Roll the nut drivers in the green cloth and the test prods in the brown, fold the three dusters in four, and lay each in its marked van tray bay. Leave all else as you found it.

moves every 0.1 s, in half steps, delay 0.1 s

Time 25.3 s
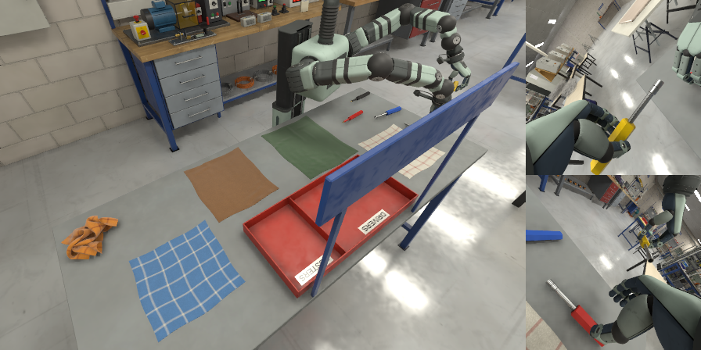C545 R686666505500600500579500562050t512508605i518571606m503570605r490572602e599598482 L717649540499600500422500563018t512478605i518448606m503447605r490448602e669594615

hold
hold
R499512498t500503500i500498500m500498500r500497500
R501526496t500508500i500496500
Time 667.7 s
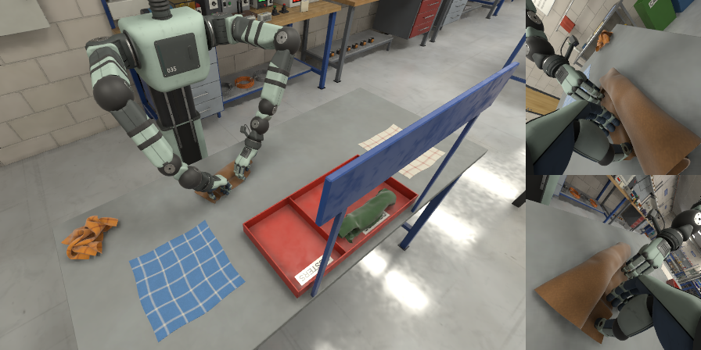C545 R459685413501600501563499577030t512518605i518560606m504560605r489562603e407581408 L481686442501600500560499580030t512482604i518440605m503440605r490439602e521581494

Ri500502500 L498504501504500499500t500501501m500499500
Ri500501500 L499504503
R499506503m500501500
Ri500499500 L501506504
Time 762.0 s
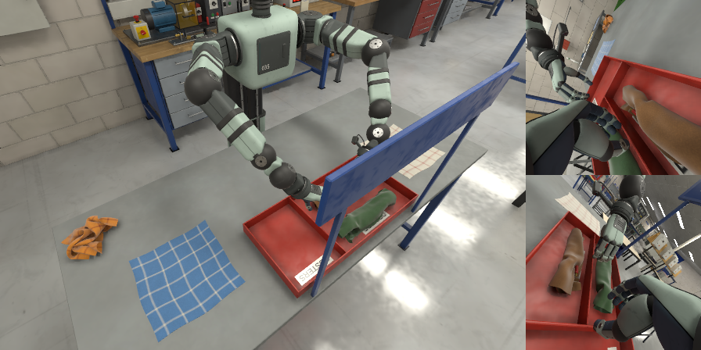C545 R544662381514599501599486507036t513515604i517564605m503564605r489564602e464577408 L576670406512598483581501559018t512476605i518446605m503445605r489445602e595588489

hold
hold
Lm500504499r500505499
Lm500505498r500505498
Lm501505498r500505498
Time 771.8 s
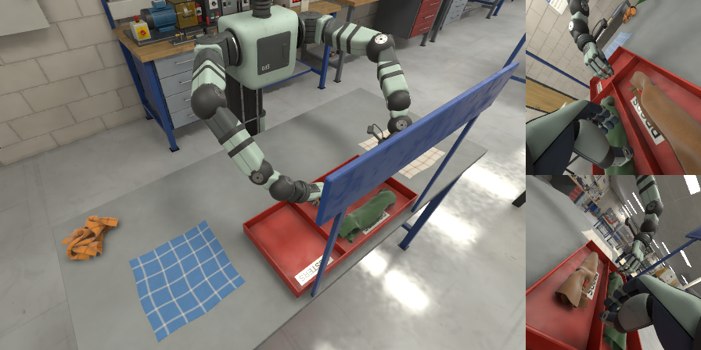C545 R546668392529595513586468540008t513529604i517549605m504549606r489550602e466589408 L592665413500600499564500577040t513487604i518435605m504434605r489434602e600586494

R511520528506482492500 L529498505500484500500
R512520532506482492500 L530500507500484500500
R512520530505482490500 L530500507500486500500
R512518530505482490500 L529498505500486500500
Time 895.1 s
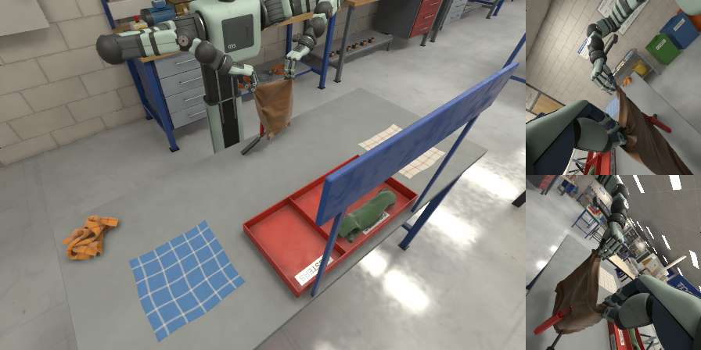C545 R490617483528596507595472511000t512534604i518543606m504543606r489538602e384576469 L526619509482596479563528573000t513469605i518458605m506459606r490462602e582567597

R514516510499506503500 L513518508503500497500
R512518511499506504500 L513520508
R512518511499506504500 L511518509503500497500
R512516511499506503500 L509516510
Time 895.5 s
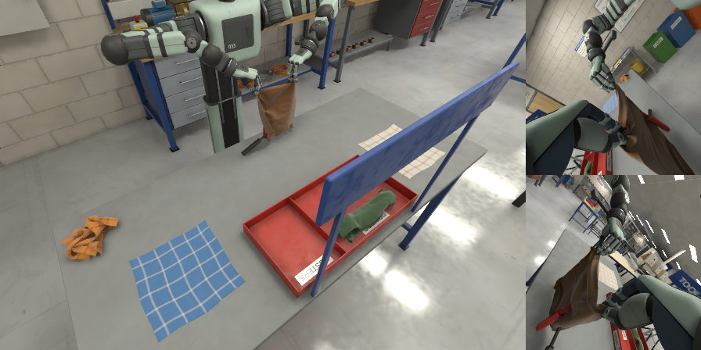C545 R493622485525597505597475505000t512534604i518543606m504543606r489538602e390575465 L529623511484597481563525573000t513469605i518458605m506459606r490462602e582568599

L507510508
R501502504
R499498503500500500500
hold
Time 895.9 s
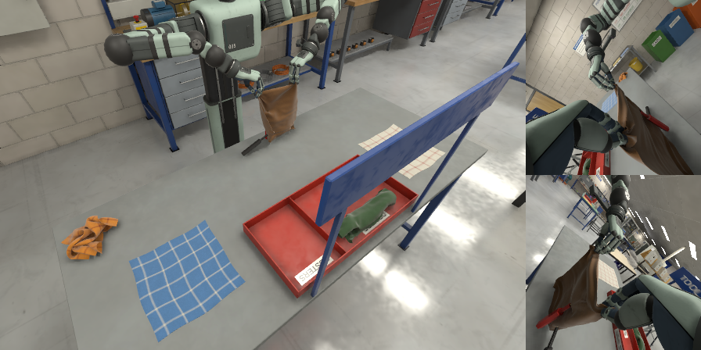C545 R494623485524597504597475504000t512534604i518543606m504543606r489538602e392575465 L530625512484597481563525573000t513469605i518458605m506459606r490462602e582569600

R498498501 L498498501
hold
hold
R498500501 L498498501
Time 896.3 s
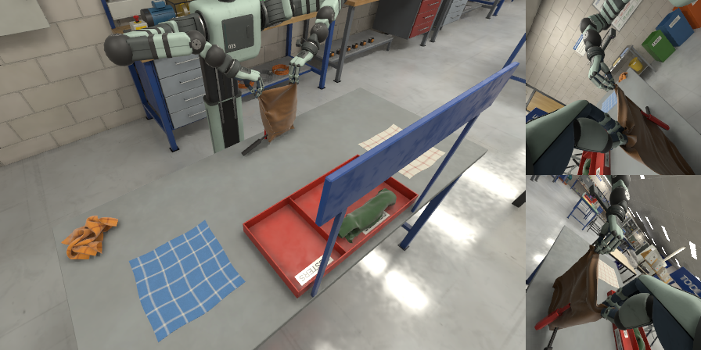C545 R494623485524597504597475504000t512534604i518543606m504543606r489538602e392575464 L530625512484597481563525573000t513469605i518458605m506459606r490462602e582569600

L496498501
R496500501
hold
hold
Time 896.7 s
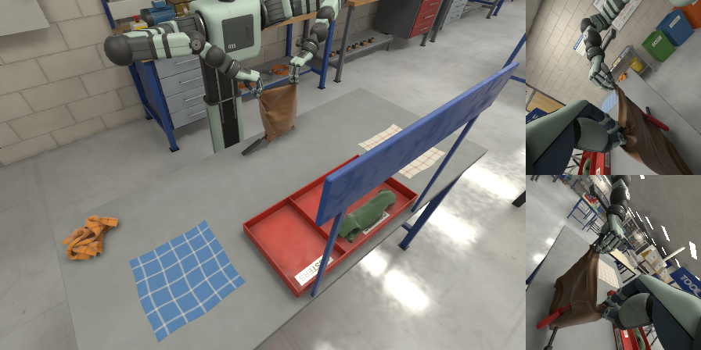C545 R494623485524597504597475504000t512534604i518543606m504543606r489538602e392575465 L530625512484597481563525573000t513469605i518458605m506459606r490462602e582569600

hold
hold
hold
hold
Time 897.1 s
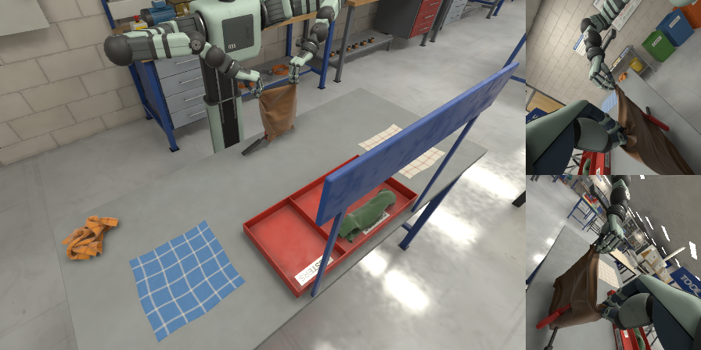C545 R494623485524597504597475504000t512534604i518543606m504543606r489538602e392575465 L530625512484597481563525573000t513469605i518458605m506459606r490462602e582569600

hold
hold
hold
R502502499500502500500 L501502497
R505506496501506502500e509508495 L504506494e503508491
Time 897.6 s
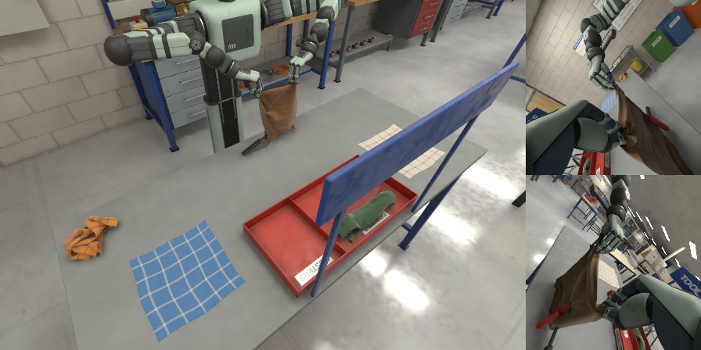C545 R494623485524597504597475504000t512534604i518543606m504543606r489538602e392575465 L530625512484597481563525573000t513469605i518458605m506459606r490462602e582569600

R504506494501506502500 L506508494
R504506494500506500500 L506508494
R504506494500506500500 L504508494502500499500
R504508494500508500500 L504508494
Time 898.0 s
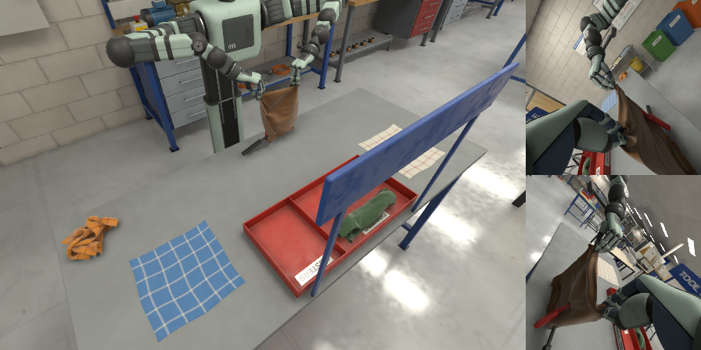C545 R495625484524597503597476500000t512534604i518543606m504543606r489538602e393577464 L532626510484597481563524573000t513469605i518458605m506459606r490462602e583570598

R507508489500510500500 L510506491
R513508487501510502500 L513506487
R514506485499510503500 L514508485501498497500
R514506485499510503500 L513508483
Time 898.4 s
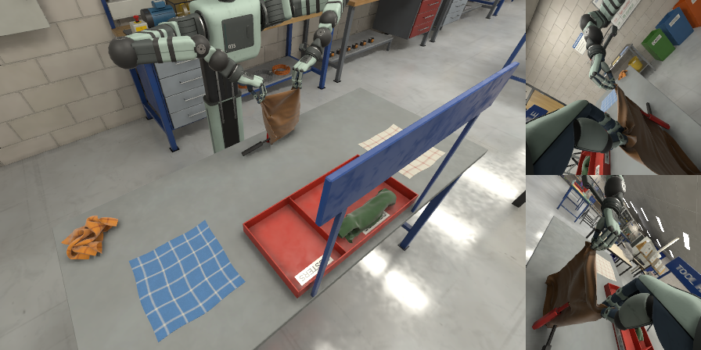C545 R498627481523597502597477492000t512534604i518543606m504543606r489538602e397577462 L534628507484597482563523574000t513469605i518458605m506459606r490462602e583570595

R514506485500510500500 L512508484502498499500
R514508485500512500500 L512508486502498499500
R514508485501512502500 L512508486501498497500
R512508486501512502500 L514506485
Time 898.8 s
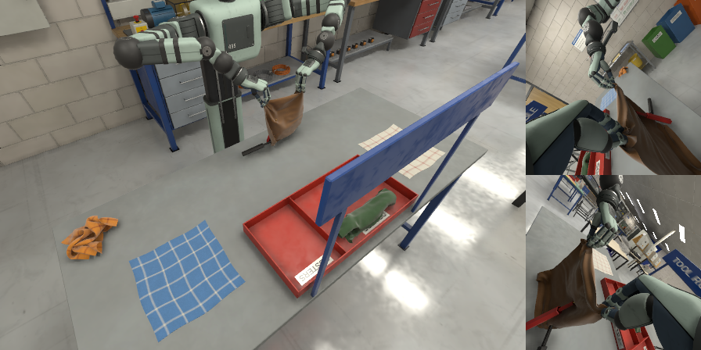C545 R501629477523597500596478485000t512534604i518543606m504543606r489538602e400576461 L537630504485598484563522575000t513469605i518458605m506459606r490462602e583570592

R514506485499510503500 L514506485499498498500
R514508485499510503500 L513508483502496499500
R513512483501512502500 L513514483
R513518483501512502500 L513518483501498497500
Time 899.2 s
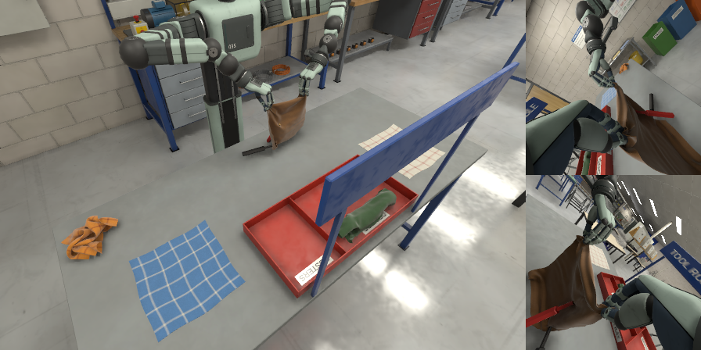C545 R504630474521598499595480477000t512534604i518543606m504543606r489538602e405576460 L540632500487598484561521576000t513469605i518458605m506459606r490462602e583570589

R513522483501510502500 L513520481501498497500
R513520483500510500500 L513520481499496498500
R513520481500512500500 L513520483
R513520483499512503500e525518494 L513520483502498499500
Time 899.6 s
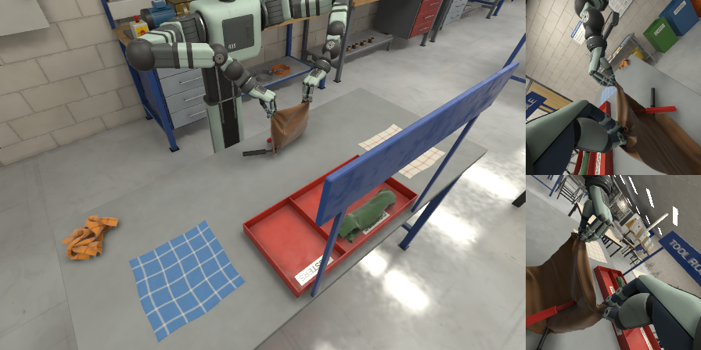C545 R508635469519598498593481469000t512534604i518543606m504543606r489538602e410577459 L544637495488598485560519578000t513469605i518458605m506459606r490462602e583571584

R513520483499510503500e523516494 L513520483502496499500e499516477
R513520483501510502500 L513522481501496497500
R513522483501512502500 L513522483
R513520483500512500500 L513518481499498498500
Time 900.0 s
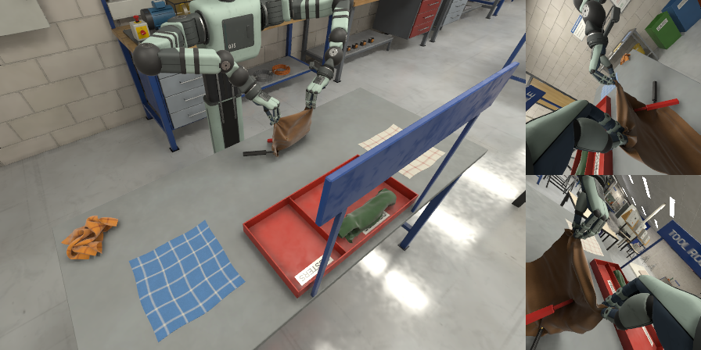C545 R511640465517598497591483462000t512534604i518543606m504543606r489538602e415580458 L547642491489598486558518579000t513469605i518458605m506459606r490462602e583574580

R510524486500510500500 L512524486502496499500
R509526489501510502500 L509526489502496499500
R509526489501510502500t504526487 L507526489501496497500
R509526489501508502500 L507526489501496497500
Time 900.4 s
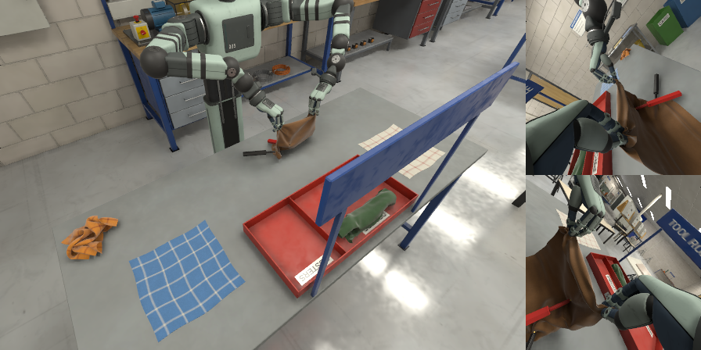C545 R514646461516599496587484453000t512534604i518543606m504543606r489538602e420583457 L550648487490599487557516581000t513469605i518458605m506459606r490462602e582576575

R507526489501508502500 L509526489
R508526491500510500500 L509526489502496499500
R508526491500510500500 L507526489502496499500
R507526489501510502500 L507526489501496497500
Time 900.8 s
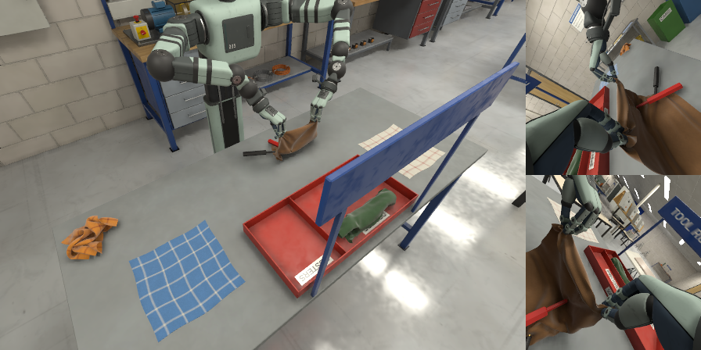C545 R516652458515599495584485447000t512534604i518543606m504543606r489538602e424586457 L553654484491599488554515583000t513469605i518458605m506459606r490462602e581579571

R509526489501508502500m500491495 L508528491501496497500
R509526489501508502500 L509526489500496500500
R508524487500508500500e518520505 L508524487500496500500
R510524484500508500500e515522501 L510522484501496497500
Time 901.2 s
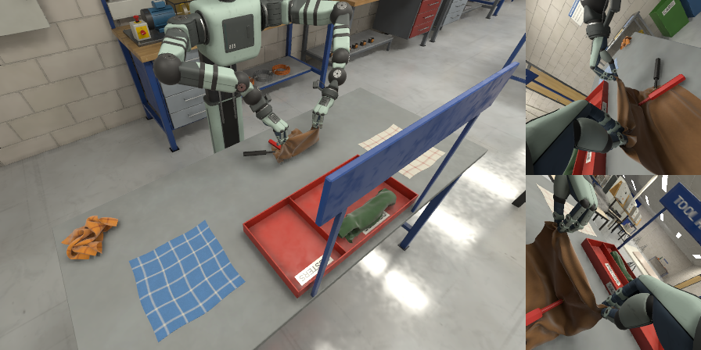C545 R518658456513599495581487443000t512534604i518543606m505543606r489538602e428588457 L555659482492599488553514584000t513469605i518458605m506459606r490462602e580581569

R512522484500508500500e520520504 L510522484501496497500
R512520484500508500500 L509520482500496500500
R511520482500508500500 L511520482500496500500
R511520482500508500500 L512520484500496500500
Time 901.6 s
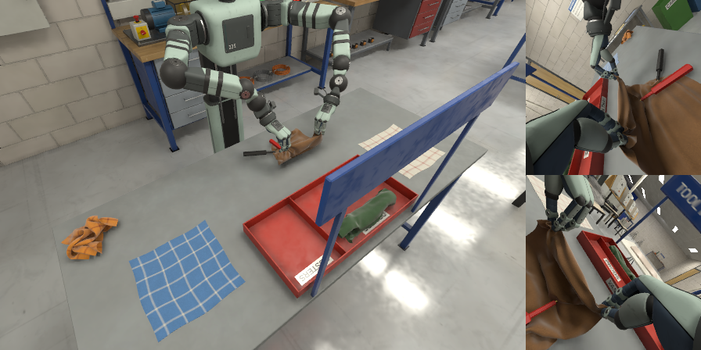C545 R521663451512599495577487437000t512534604i518543606m505543606r489538602e432592458 L558665478493599489550513586000t513469605i518458605m506459606r490462602e578585563

R510522484501508502500 L512522484
R510522484501506502500 L509522482499496498500
R511520482500506500500 L511520482501496497500
R512520484500508500500 L510522484502496499500
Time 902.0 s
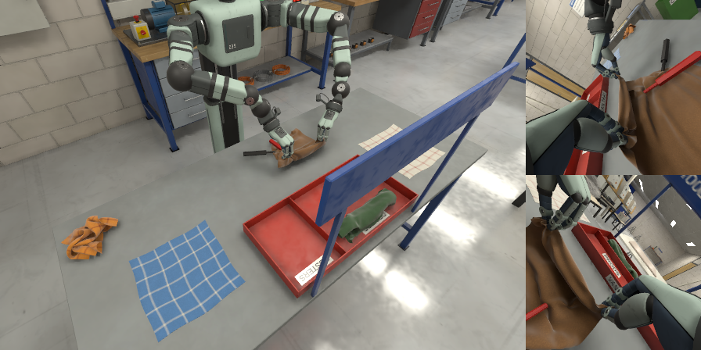C545 R524668447511599495573488433000t512534604i518543606m505543606r489538602e436595459 L560670473494599489548512587000t513469605i518458605m506459606r490462602e576589559

R509520482500508500500 L510520484500496500500
R512518484500506500500 L510518484500496500500
R512516484500504500500 L511516482499494498500
R512518484500504500500 L511516482501494497500
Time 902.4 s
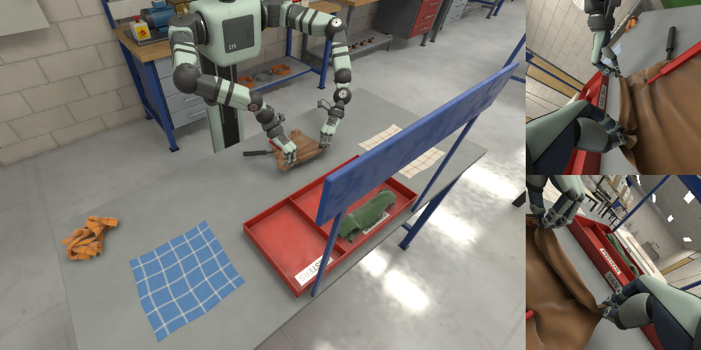C545 R527672444511599494570489430000t512534604i518543606m505543606r489538602e440597460 L563674470494599490545512588000t513469605i518458605m506459606r490462602e574592556

R509518482500504500500 L512516484502496499500
R511516482501504502500 L510516484502496499500
R511516482501506502500 L510518484500496500500
R510516486 L510516484499496498500
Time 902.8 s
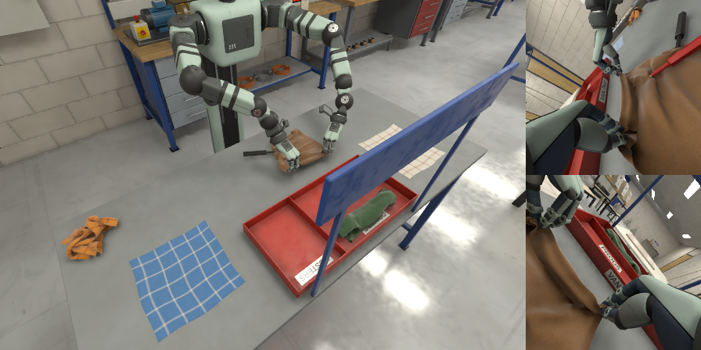C545 R530677439509599495568490427000t512534604i518543606m505543606r489538602e445599462 L566679465495599491542510590000t513469605i518458605m506459606r490462602e570597550

R504508492 L506510492499496498500
R499500498 L499500498
hold
L497496503500500500500
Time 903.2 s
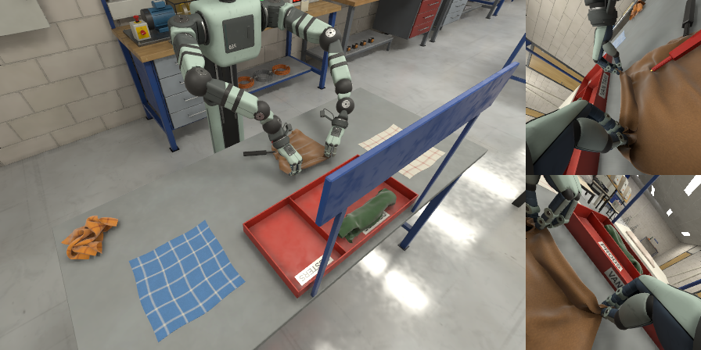C545 R531679437509599495567490427000t512534604i518543606m505543606r489538602e447600463 L567681463496599490540510591000t513469605i518458605m506459606r490462602e569598549

L499498503
R498498501500502500500
hold
hold
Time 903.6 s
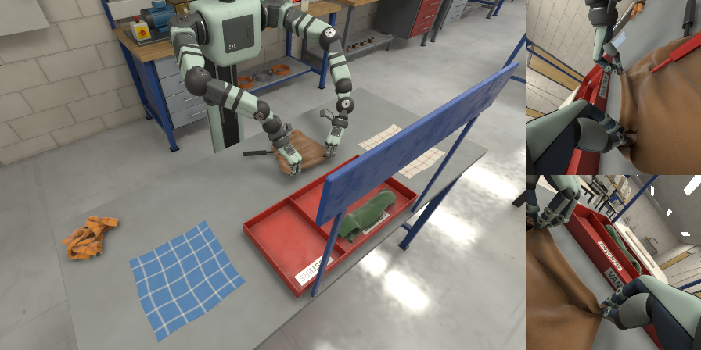C545 R531679437509599495567490426000t512534604i518543606m505543606r489538602e447600463 L567681463496599491540510591000t513469605i518458605m506459606r490462602e569598548

hold
R497498505 L497498505 B501500500
R494498508 L494498508 B503500500
R491500511 L491498511 B506500500
R490500514e489508499 L490498514 B508500500
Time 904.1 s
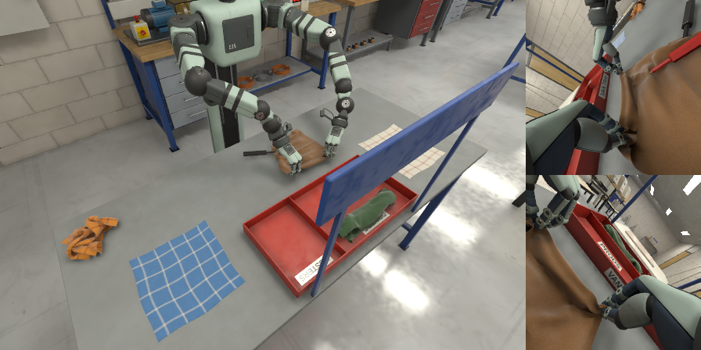C545 R531679437509599495566490426000t512534604i518543606m505543606r489538602e447600461 L567681464496599491540510591000t513469605i518458605m506459606r490462602e570597549

R488500516 L487498517 B510500500
R485498519 L486500521e511502515 B512500500
R483498525 L483498525e512502519 B513500500
R483498525 L483498526 B514500500
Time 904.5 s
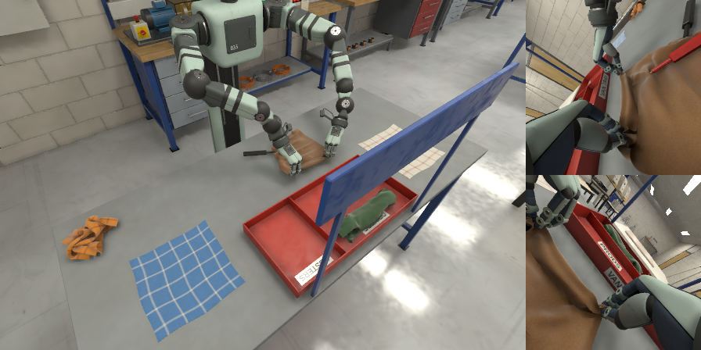C545 R531679437509599495566490426000t512534604i518543606m505543606r489538602e446601457 L567681463496599490540510591000t513469605i518458605m506459606r490462602e576597549

R481500525 L483498525 B515500500
R480500528 L481498527 B516500500
R483500525 L481498525 B515500500
R483498525 L481498525 B515500500
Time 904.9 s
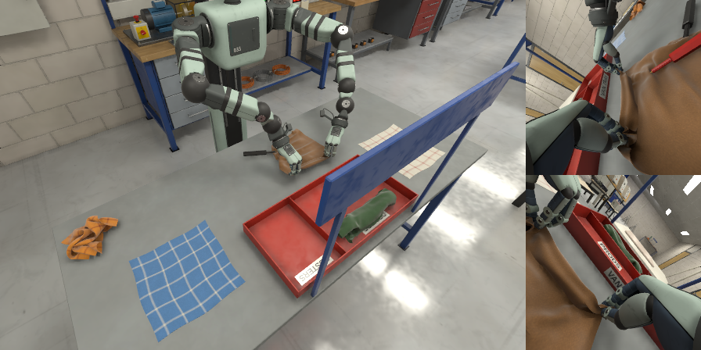C545 R531679437509599495567490426000t512534604i518543606m505543606r489538602e447601450 L567680463496599490540510591000t513469605i518458605m506459606r490462602e583595548

R482498523 L485498524 B514500500
R484498522 L486498521 B512500500
R487498519 L487498519 B510500500
R488498516 L488498516 B508500499
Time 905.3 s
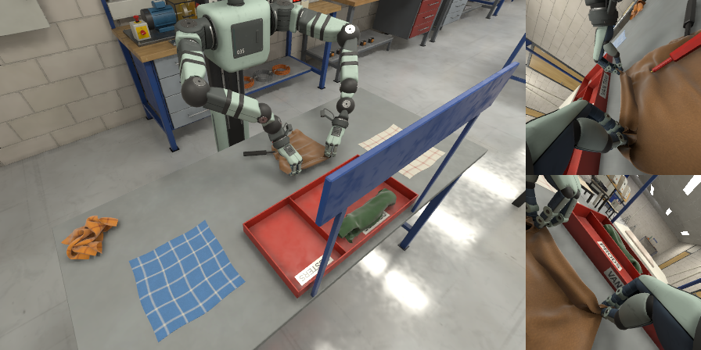C545 R531679437509599495566490426000t512534604i518543606m505543606r489538602e448601446 L568681463496599491540510591000t513469605i518458605m506459606r490462602e586594547

R491498511 L491498511 B506500499
R494498508 L492498509 B504500500
hold
hold
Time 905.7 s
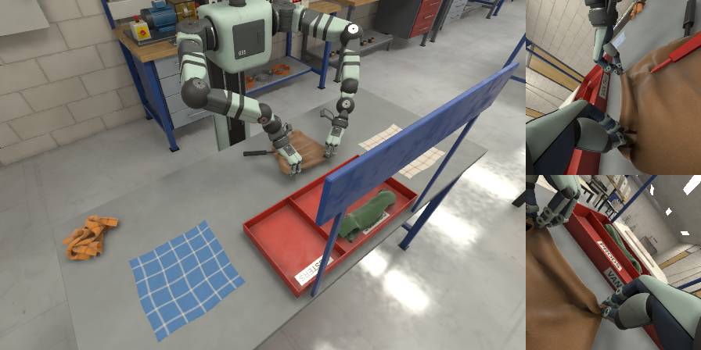C545 R531679437509599495566490426000t512534604i518543606m505543606r489538602e448601444 L567681463496599491540510591000t513469605i518458605m506459606r490462602e589594546

hold
R498498501
R499502496506500504500 L503500497509506501500
R498504492512500511500 L507502496516512503500
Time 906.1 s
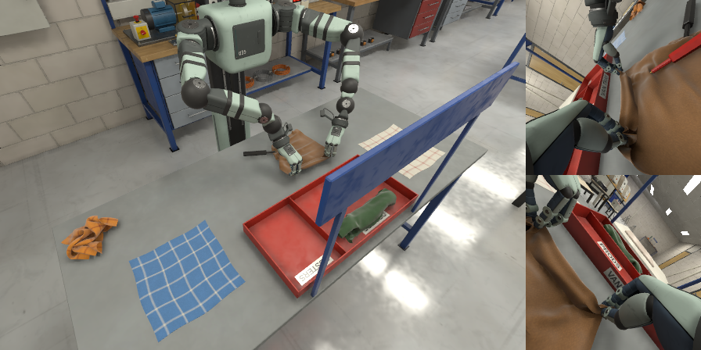C545 R531679437509599495566490426000t512534604i518543606m505543606r489538602e448601444 L567680463496599491540510591000t513469605i518458605m506459606r490462602e589594546

R498504488514500512500 L508502493518514503500
R498504488515500514500 L511502494520514502500
R497504490515500514500 L509500495520514502500
R497504490514500512500 L509500495518512505500
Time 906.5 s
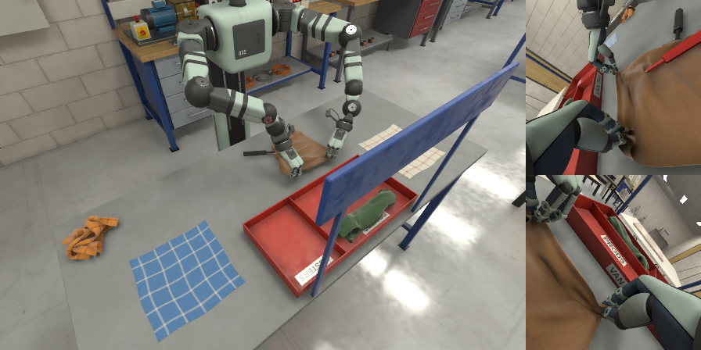C545 R531680435500600505567503426000t513534604i518543606m505543606r489538602e452600444 L569681462493600504549500587000t513468605i518458605m506459606r490462602e585592538

R497504490512500511500 L508502498517508507500
R496504489510500511500 L508504498515504508500
R496506489510500511500 L508506499513502508500
R497496505497500499500 L497496503497500499500
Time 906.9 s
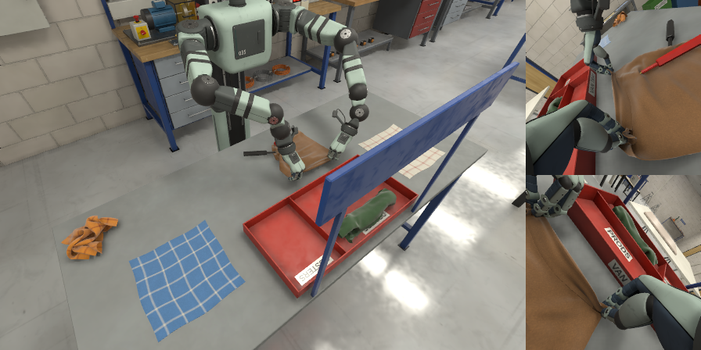C545 R531682433491598516566518427000t513534604i519543606m505543606r489538602e458599446 L571682461488598518555492583000t513468605i518458606m507458606r490462602e578594528

R496494508494500496500 L494494508494498496500
hold
R496498501
hold
